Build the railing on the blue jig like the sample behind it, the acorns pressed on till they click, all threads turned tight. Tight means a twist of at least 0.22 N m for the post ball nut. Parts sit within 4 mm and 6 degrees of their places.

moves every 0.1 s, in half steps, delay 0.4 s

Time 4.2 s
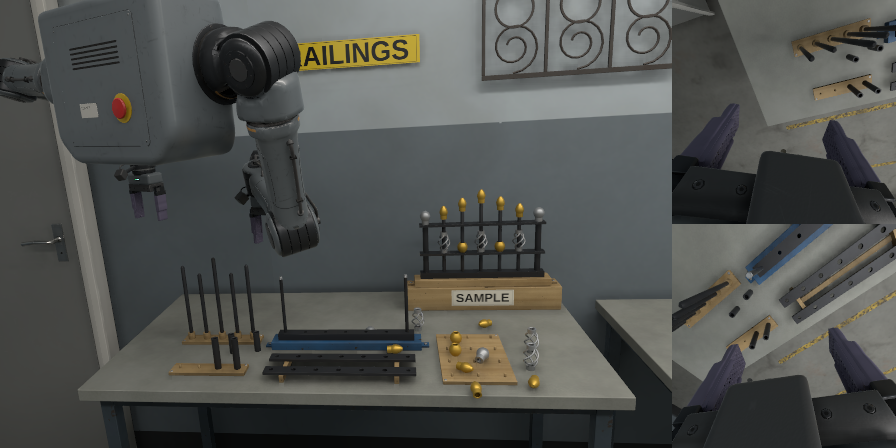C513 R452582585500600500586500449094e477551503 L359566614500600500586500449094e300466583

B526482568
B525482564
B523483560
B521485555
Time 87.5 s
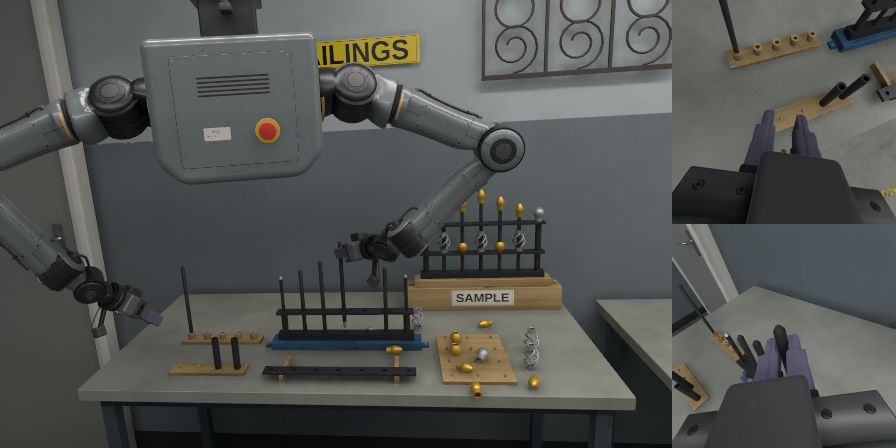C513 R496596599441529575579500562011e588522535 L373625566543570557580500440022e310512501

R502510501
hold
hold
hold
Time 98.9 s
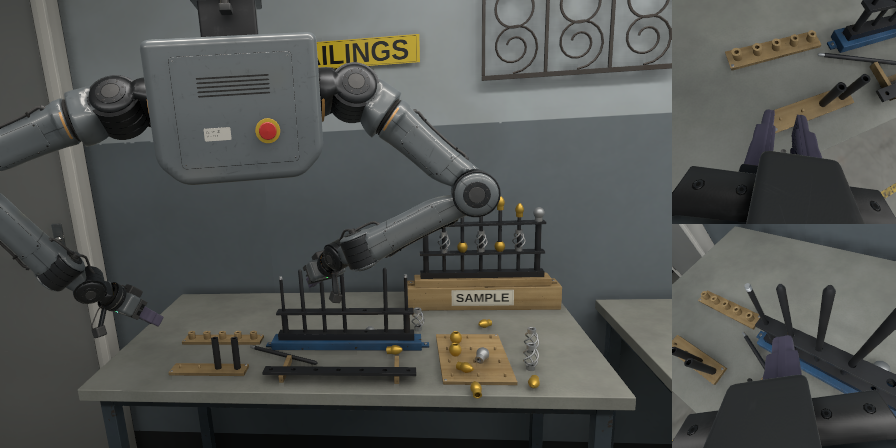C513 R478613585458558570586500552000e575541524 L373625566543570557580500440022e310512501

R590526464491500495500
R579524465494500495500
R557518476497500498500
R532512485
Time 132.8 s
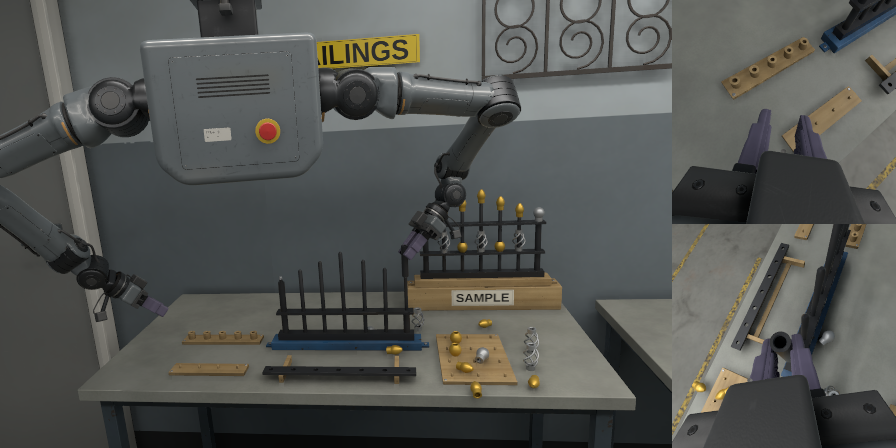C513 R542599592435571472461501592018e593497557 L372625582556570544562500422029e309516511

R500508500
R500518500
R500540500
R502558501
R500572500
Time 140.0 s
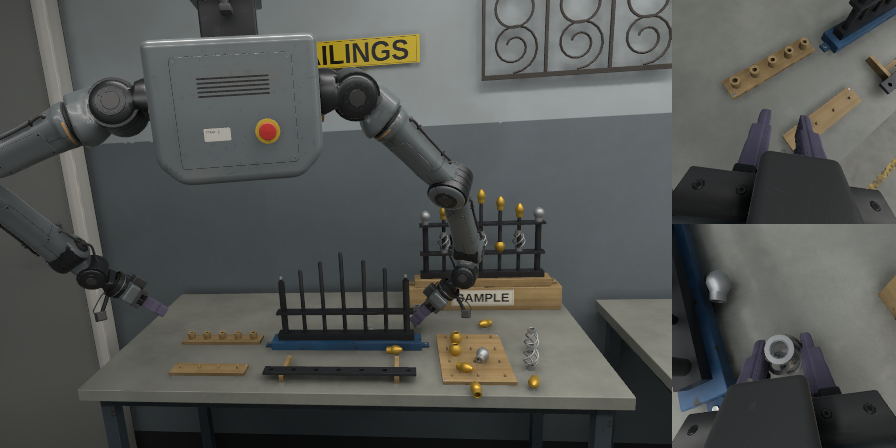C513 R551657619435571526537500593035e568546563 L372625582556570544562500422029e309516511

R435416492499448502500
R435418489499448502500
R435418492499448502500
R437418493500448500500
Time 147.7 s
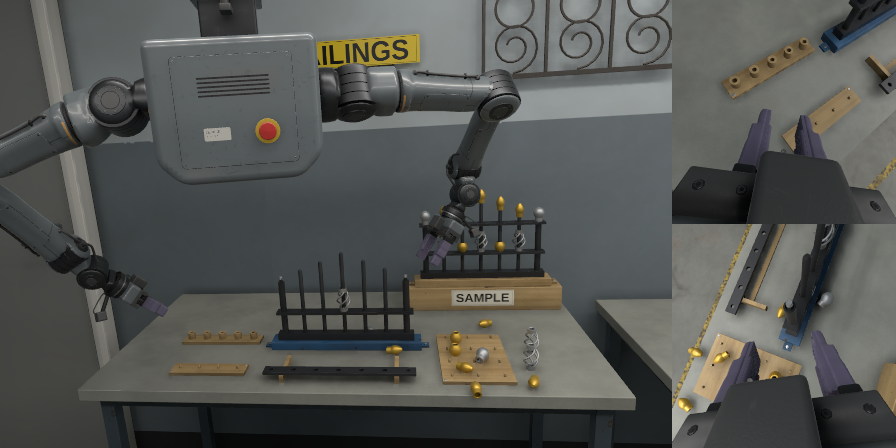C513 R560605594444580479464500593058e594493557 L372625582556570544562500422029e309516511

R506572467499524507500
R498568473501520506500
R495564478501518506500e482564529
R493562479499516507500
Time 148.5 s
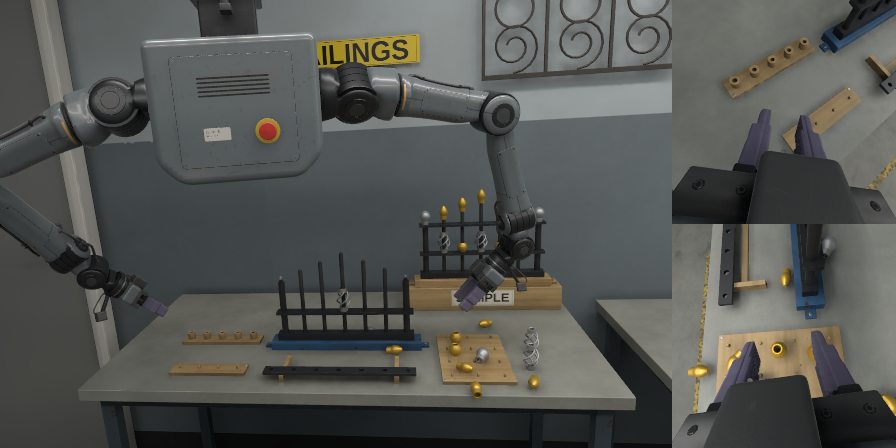C513 R577630577432574502503499600058e591505559 L372625582556570544562500422029e309516511

R493526502
hold
hold
hold
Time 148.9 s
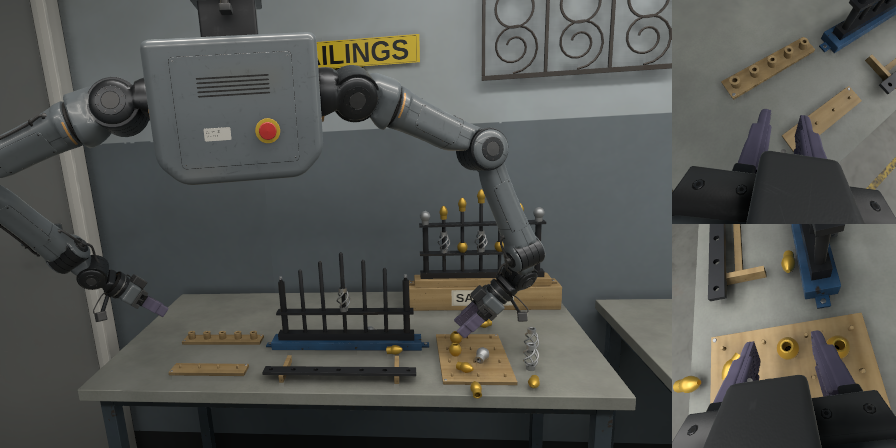C513 R574647571430571508511501599058e585526556 L372625582556570544562500422029e309516511

hold
hold
hold
R500500503
hold
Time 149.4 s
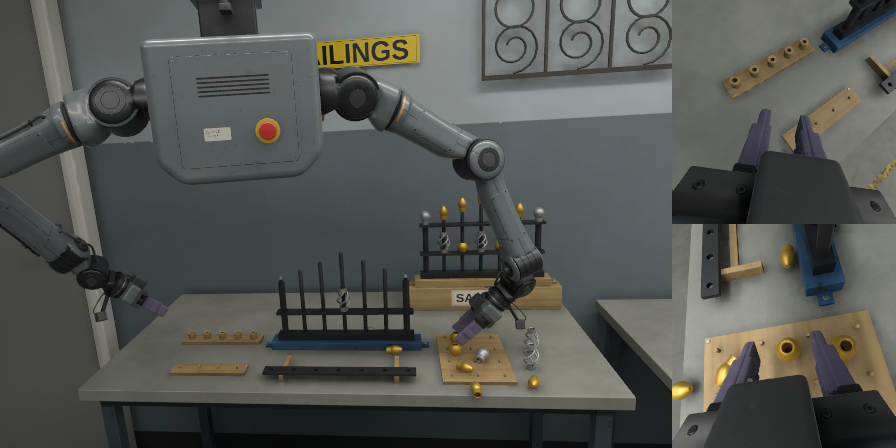C513 R573650571430571508512500599058e583530555 L372625582556570544562500422029e309516511

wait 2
R496514499
R492530501
R484540500
R486542502
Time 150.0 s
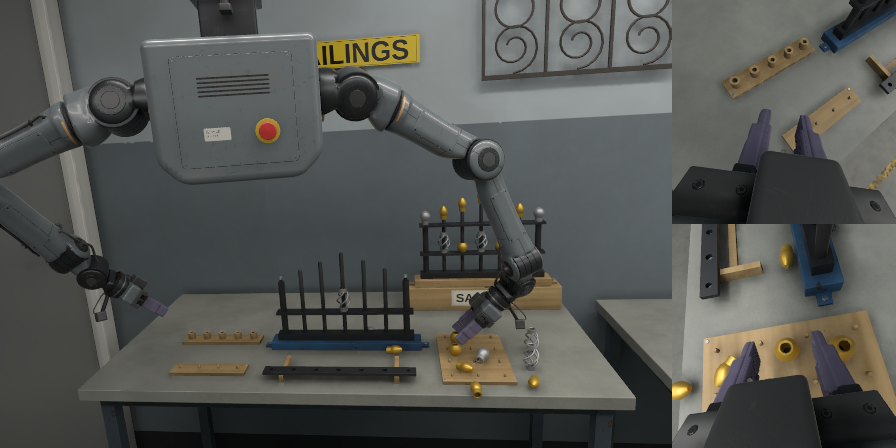C513 R573650571430571508512500599058e583530555 L372625582556570544562500422029e309516511

R489534501
R493524499
R499512502
hold
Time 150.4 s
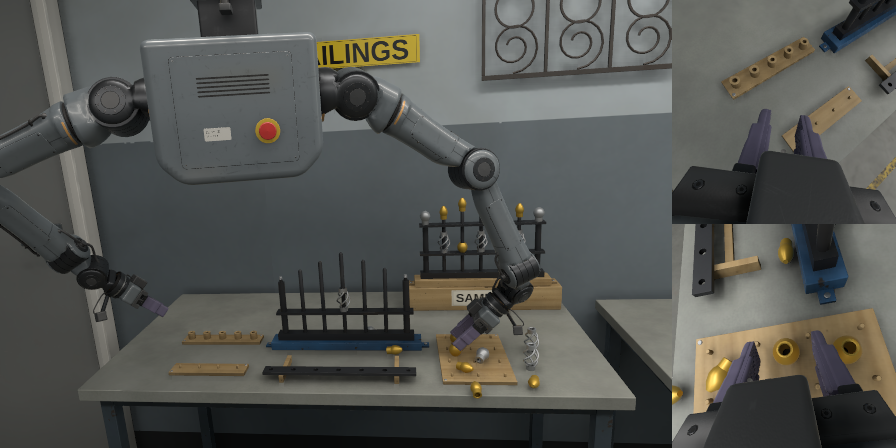C513 R571656571430570508512500599058e579536554 L372625582556570544562500422029e309516511

hold
R500500500500500500460
R500500500500500500460
R500500500500500500460
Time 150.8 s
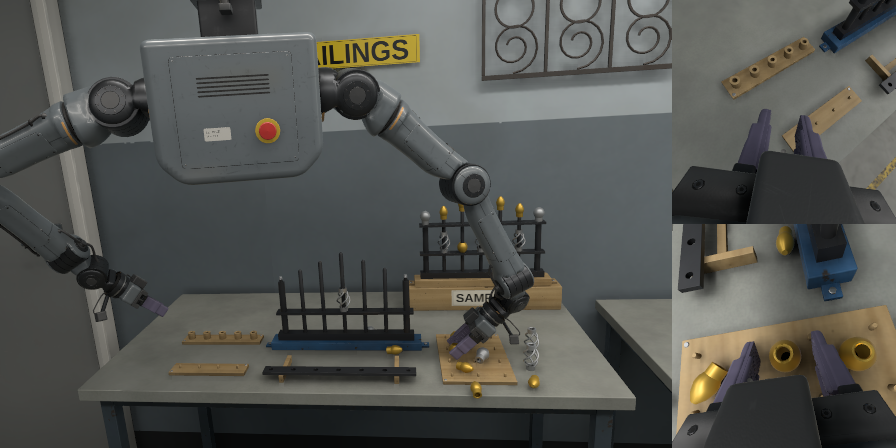C513 R570661571430571508512500599058e574543552 L372625582556570544562500422029e309516511

R500500500
hold
R500500500500500500460
R500500500500500500467
hold
R500498500
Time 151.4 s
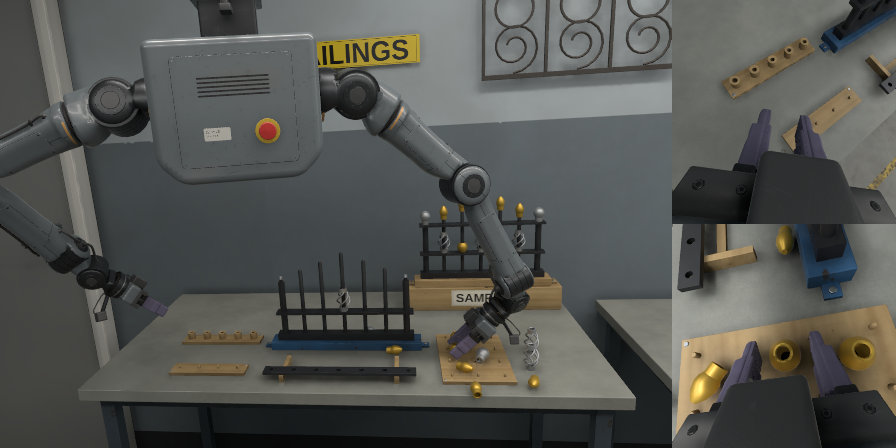C513 R570661571430571508512500599047e574543552 L372625582556570544562500422029e309516511

R500486500
R499470502
R495442506500496500500
R488418508500490500500
R485410506500482500500
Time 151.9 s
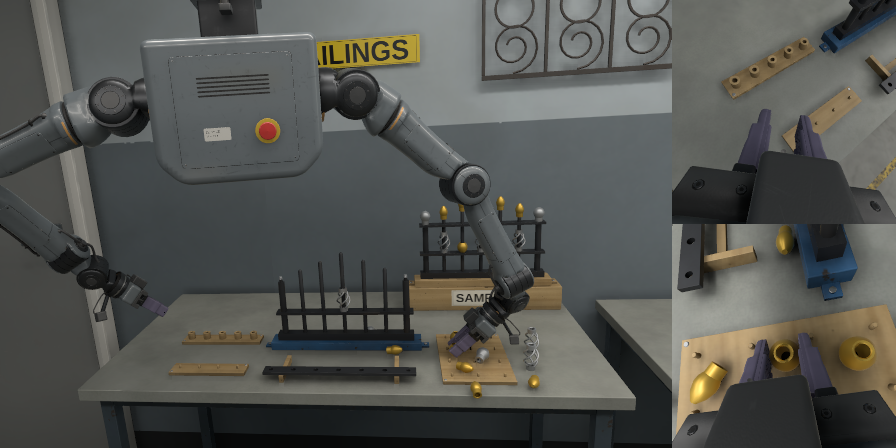C513 R570661571430571508512500599031e574543552 L372625582556570544562500422029e309516511

R480412502500474500500e540386530
R478416503499468502500e533398503
R475414503499466502500e527416488
R473414504499464502500e519430482
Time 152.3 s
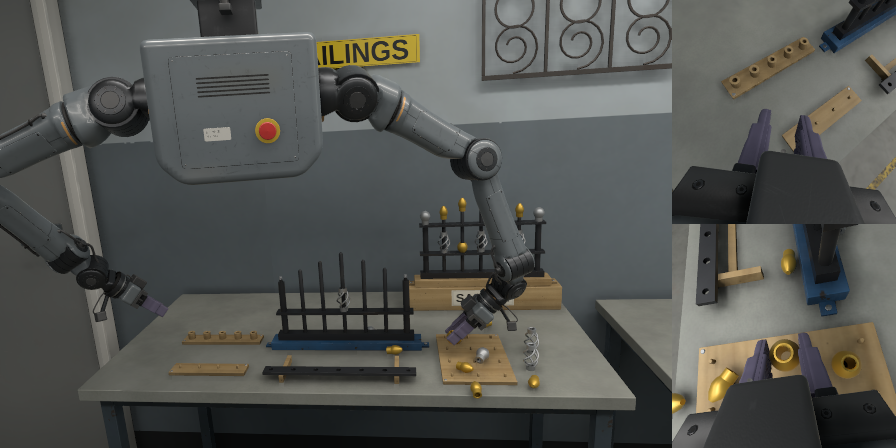C513 R568650573430571506509500600031e584526559 L372625582556570544562500422029e309516511

R472408506499462502500e517448475
R470396509498456503500
R466388511499452502500
R459390513499452502500
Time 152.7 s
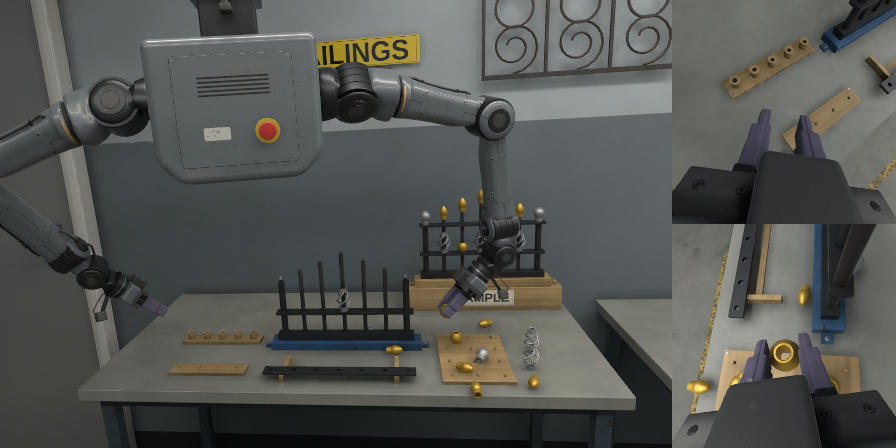C513 R563631573430571492488500599031e591504561 L372625582556570544562500422029e310516511

R447400519498452503500
R434418529498452503500
R419442538499452502500
R405470542500454500500
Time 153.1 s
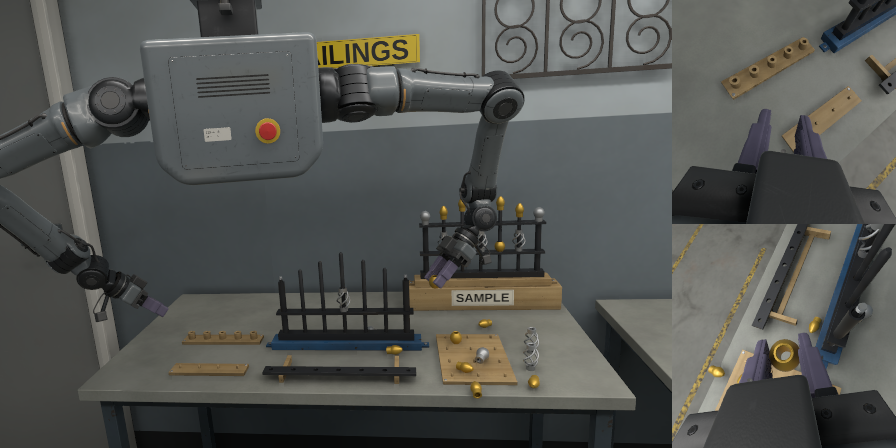C513 R557610575436571471458500591031e594494555 L372625582556570544562500422029e309516511

R398490544500454500500
R397498546499454502500
R403500545499462502500e425510627
R415502540500474500500e428494604
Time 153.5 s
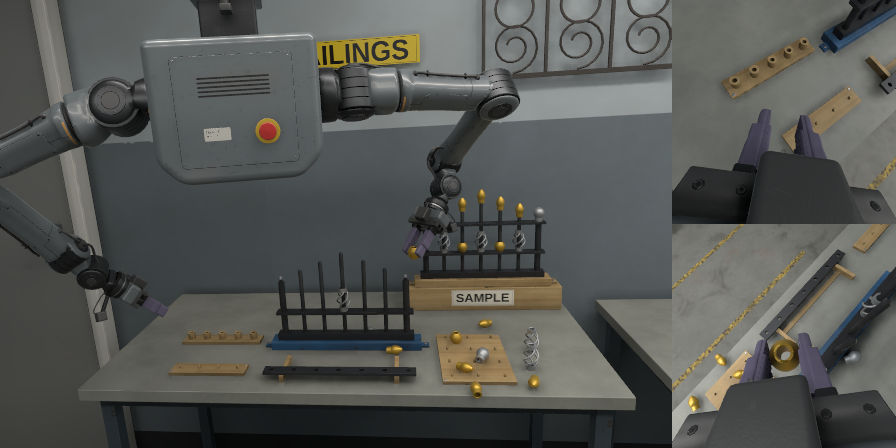C513 R543592580450571449429500570031e592493562 L372625582556570544562500422029e309516511

R438506530500486500500e445496566
R466516514e468506534
R486516504
R498508503
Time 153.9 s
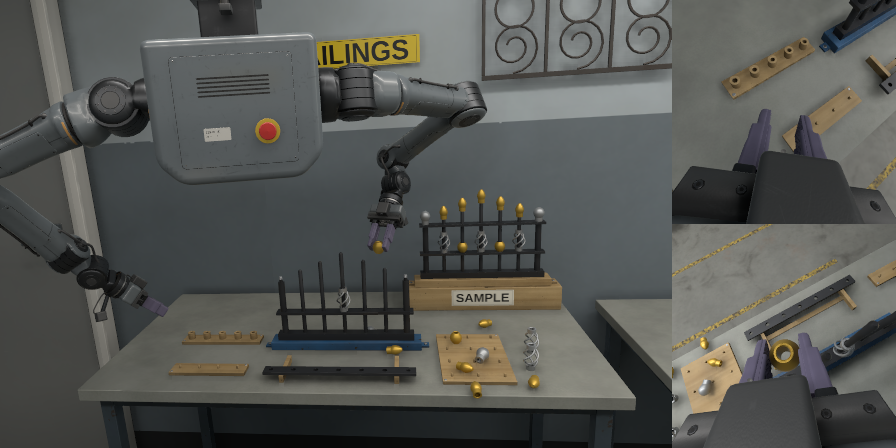C513 R520591590469570435410500543031e579498589 L372625582556570544562500422029e310516511

hold
R500500500
hold
hold
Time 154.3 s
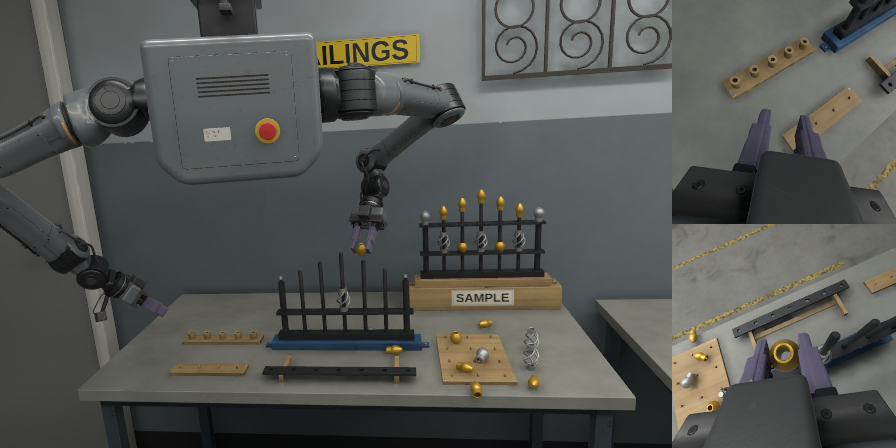C513 R511594594474570433407500537031e571498599 L372625582556570544562500422029e310516511

hold
R501498498
hold
hold
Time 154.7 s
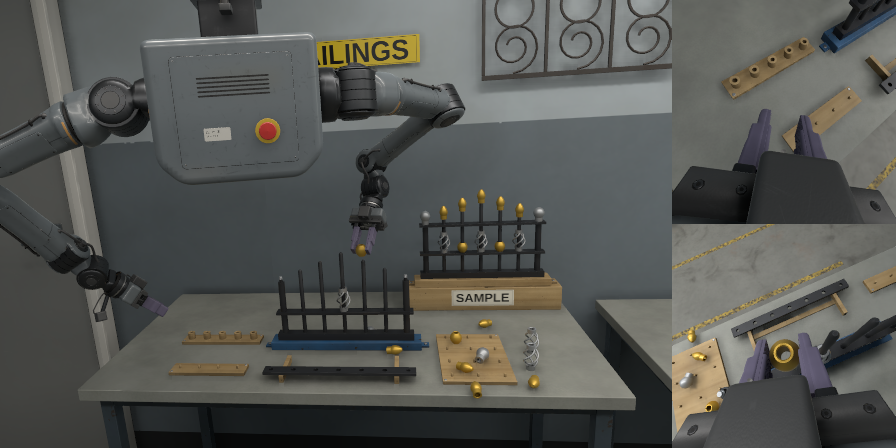C513 R511594594473570434407500537031e571498599 L372625582556570544562500422029e310516511

hold
R502506504
R505512507
R505516507
R502518504501500498500
R500520500
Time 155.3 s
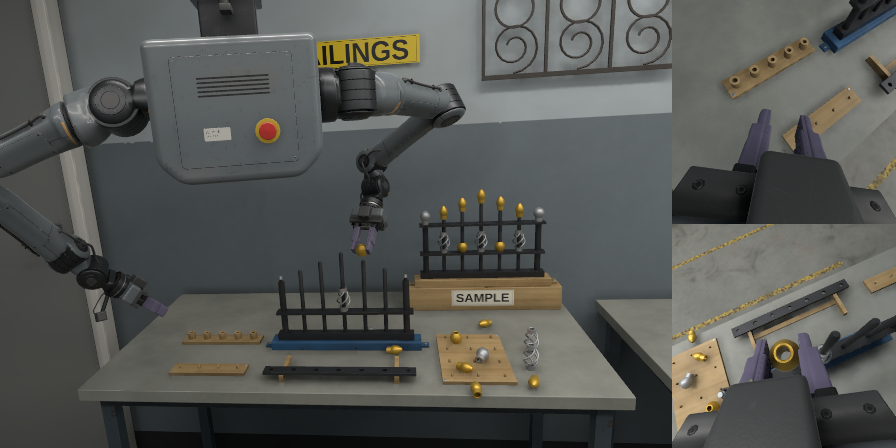C513 R512594594473570434407500537031e571498598 L372625582556570544562500422029e309516511

R500524500
R500540497
R497560495
R495580496
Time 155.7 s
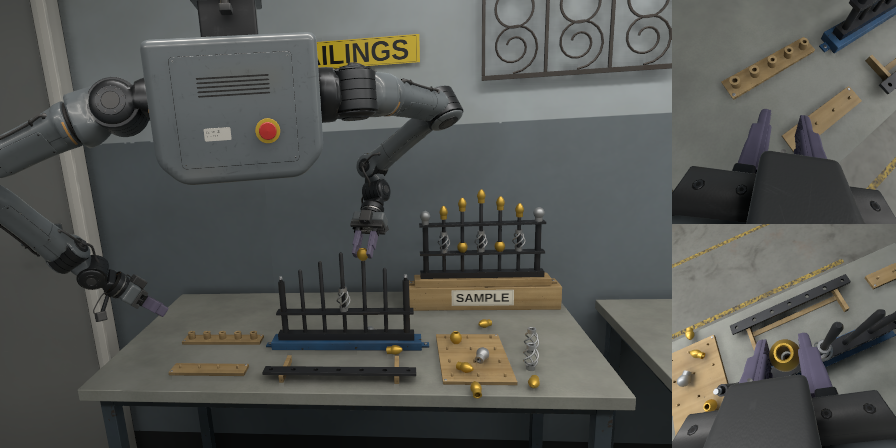C513 R512598595474570434407500537031e570500599 L372625582556570544562500422029e310516511

R497592498
R498594499
R500590500
R502572501
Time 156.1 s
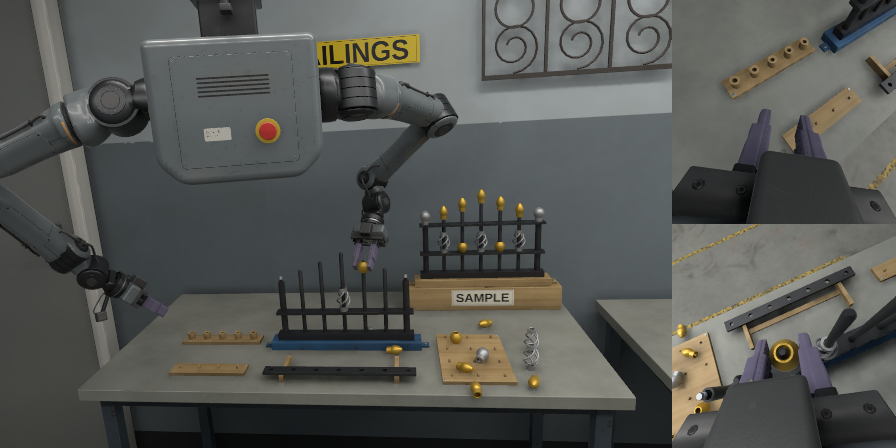C513 R512609594474570434407500537031e566505601 L372625582556570544562500422029e310516511

R502550501
R502532501
R500520500
hold
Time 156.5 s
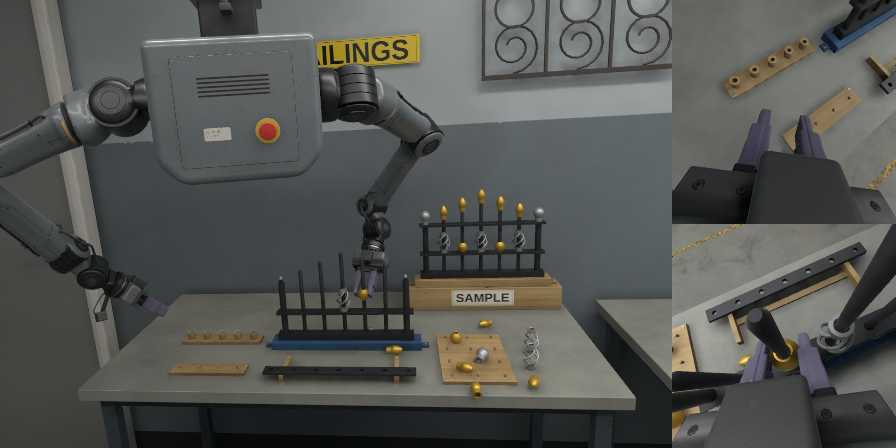C513 R511629594474570434407500537030e557517604 L372625582556570544562500422029e310516511

hold
R502500501
hold
R500500500500500500520
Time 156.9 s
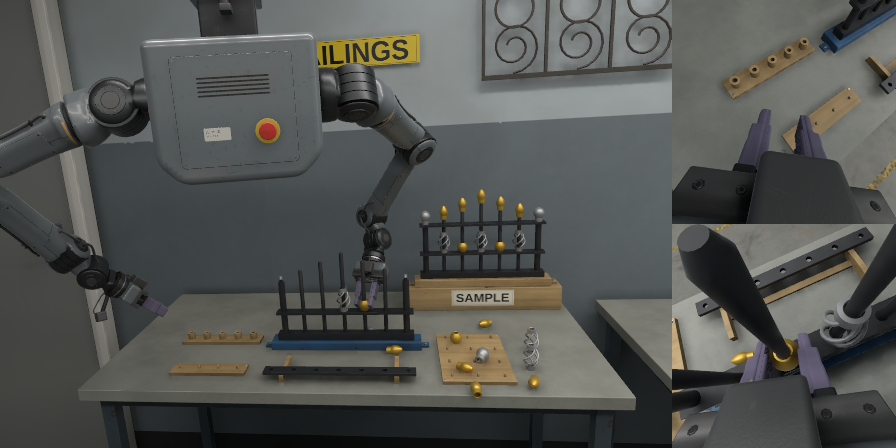C513 R511635594474570434407500537030e552522605 L372625582556570544562500422029e310516511

hold
hold
hold
hold
hold
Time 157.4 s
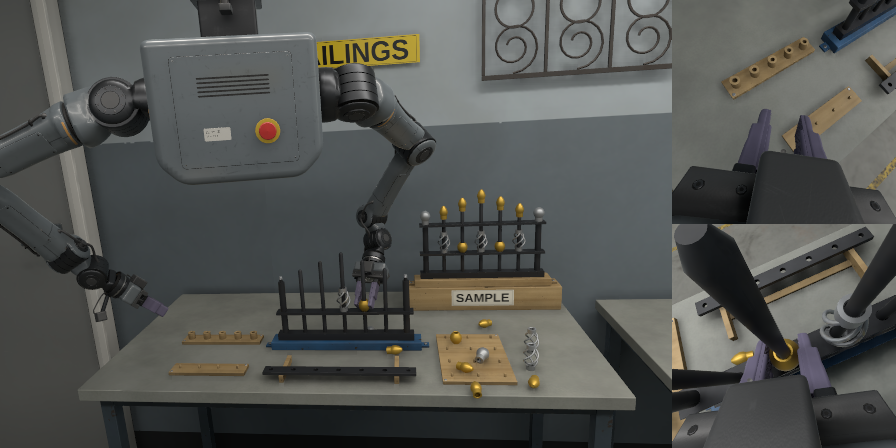C513 R512635594474570434407500537030e552522605 L372625582556570544562500422029e310516511

R502498501
R504486511
R510470523
R514458547501504498500e504466514
R518458568504510495500
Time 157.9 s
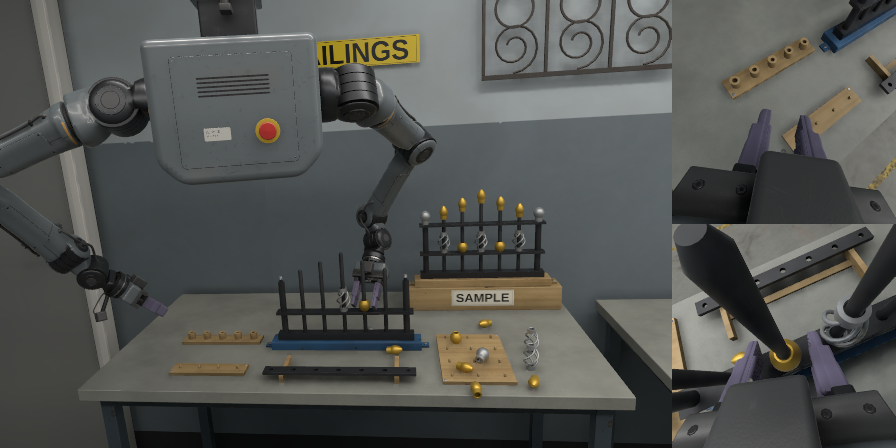C513 R512635594474570434407500537050e552522605 L372625582556570544562500422029e310516511

R517474578509522489500
R522496571512532484500
R544512548514540483500
R563520524514544483500
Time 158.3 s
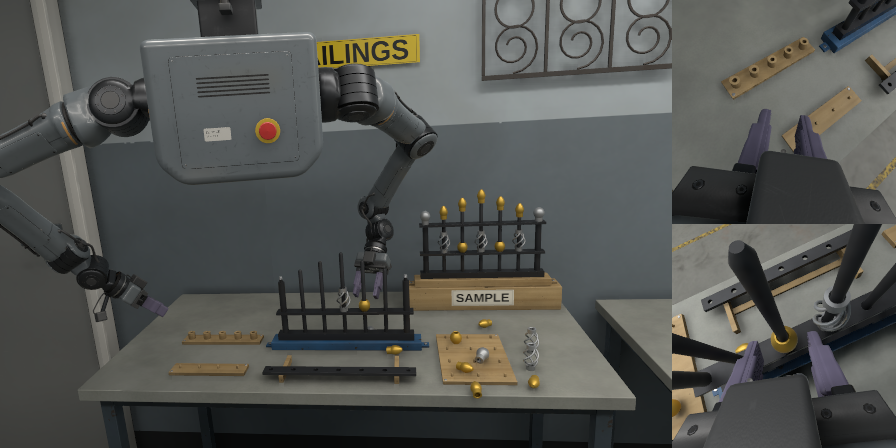C513 R514629601473571435408501539050e553518606 L372625582556570544562500422029e310516511

R573522504514546486500
R572524496514546488500
R571524490513548490500
R570522486511550493500
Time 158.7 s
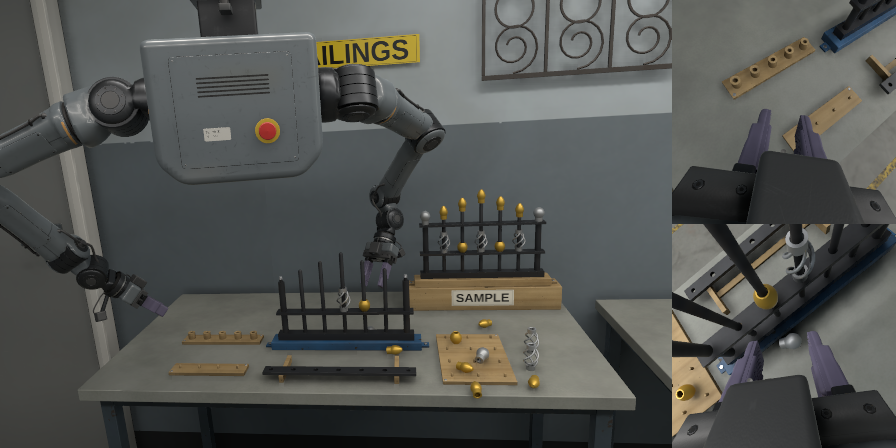C513 R521628615467580450422506562050e559514604 L372625583556570544562500422029e310516511

R572520483511550496500
R572520483511550499500
R571520485510550503500
R569520484509550505500
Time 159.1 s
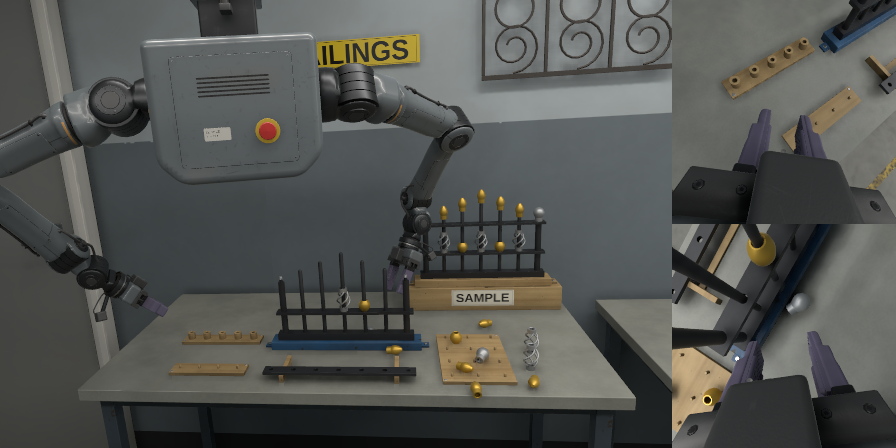C513 R537633614460587471449505586050e574513590 L372625582556570544562500422029e310516511

R572520483508550509500
R571520482507550511500
R570518479507548513500
R567518477508548516500
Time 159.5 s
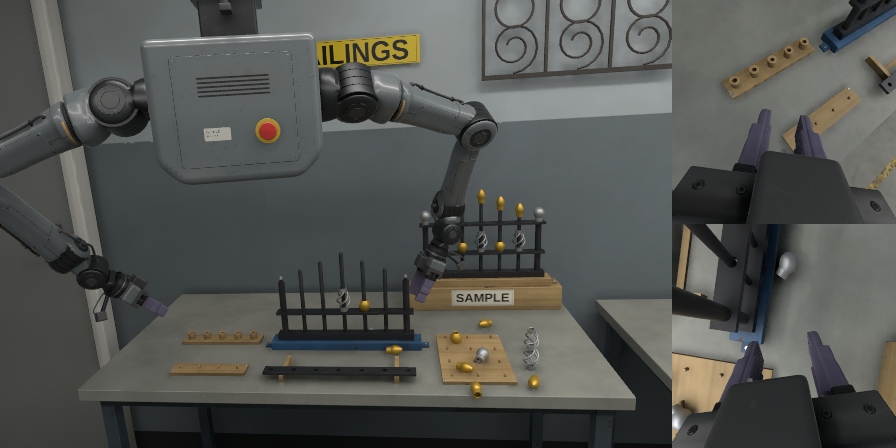C513 R553638610453588494485498599050e585511574 L372625582556570544562500422029e309516511

R563516469505546519500
R555514460505544522500
R538512446504542524500
R518510435503536522500
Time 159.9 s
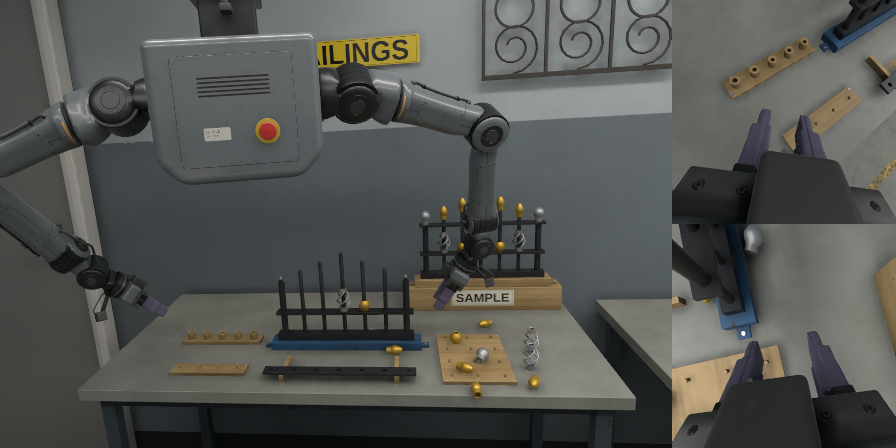C513 R569642606448584517523494597050e588512564 L372625582556570544562500422029e310516511

R500512439502522514500
R490518451502512507500e489532476
R490526477
R488528496
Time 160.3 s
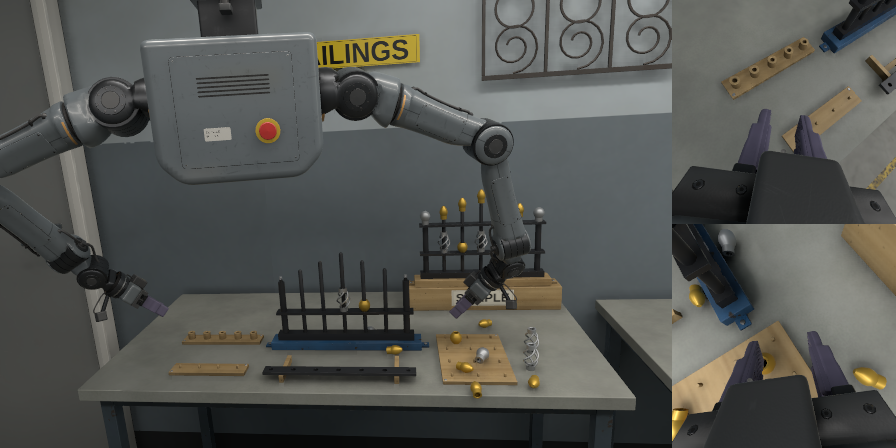C513 R579644596444574537553498585050e588519555 L372625582556570544562500422029e310516511

R493518502
hold
hold
hold
